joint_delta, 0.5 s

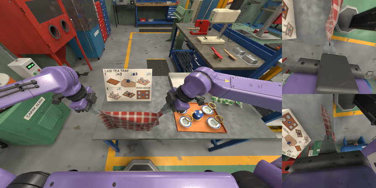R joints 133 61 63 133 100 77 127, 360 -113 1138, 0 38 -92, -100 -9 -4, 2. L joints 152 72 44 134 -32 -95 -7, 357 214 1138, 0 -21 -98, -100 -1 0, 2. Torso joints 830. Base. Head 0 50. Camera 127 0 1541, 64 0 -77, 0 -100 0

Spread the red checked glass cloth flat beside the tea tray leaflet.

R503490499497502502553499 L502503499499502496499498 B500500500
